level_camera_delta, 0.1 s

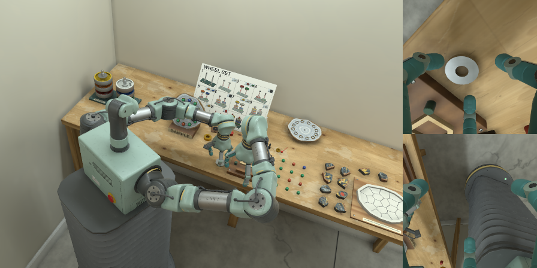R 264 1098 929, -1 100 0, -82 0 -58, 110, tips 0 -63 147, 54 31 147, -54 31 147. L 220 1374 1240, 0 100 0, -86 0 51, 70, tips 0 43 146, 37 -22 145, -37 -22 145. Base. Camera 1409, 7 70 71, 100 -10 0

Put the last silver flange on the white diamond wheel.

R500500500500500500501t500499500i501500500m500501500 L499503500500500500499i500500500m500500500 B500500500
